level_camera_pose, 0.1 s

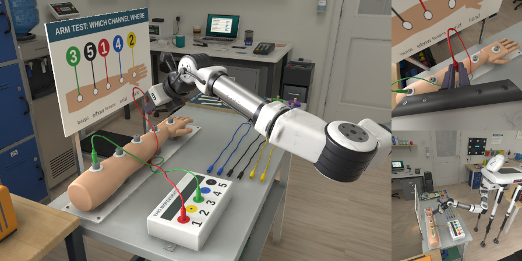R -125 341 882, -57 64 52, 67 -1 74, 10. Base. Camera 540, 0 42 91, 100 0 0
R469585470443564552567499574010 B500500500

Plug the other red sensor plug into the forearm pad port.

R464588470431555547556499583000
